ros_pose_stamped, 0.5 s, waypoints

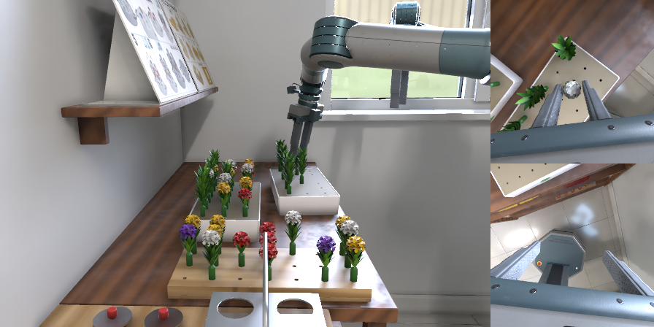R 412 -79 301, 0 0 -100, 0 -100 0, 128. L 702 29 133, 21 -5 -98, -24 -97 -1, 41. Base. Camera 201 1231 401, 49 -84 -23, -86 -50 -1
right_pose: {position: {x: 0.4119, y: -0.0789, z: 0.3011}, orientation: {x: 1.000, y: 0.000, z: 0.002, w: 0.001}}
right_gripper: {position: 0.1280}
left_pose: {position: {x: 0.7018, y: 0.0293, z: 0.1332}, orientation: {x: 0.987, y: -0.123, z: 0.106, w: 0.010}}
left_gripper: {position: 0.0410}
base: {forward: 0.0000, left: 0.0000, turn_left: 0.000}

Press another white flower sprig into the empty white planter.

right_pose: {position: {x: 0.4120, y: -0.0790, z: 0.3016}, orientation: {x: 1.000, y: 0.000, z: 0.000, w: 0.001}}
left_pose: {position: {x: 0.6962, y: 0.0590, z: 0.2018}, orientation: {x: 0.987, y: -0.124, z: 0.105, w: 0.010}}
base: {forward: -0.0005, left: 0.0008, turn_left: 0.000}
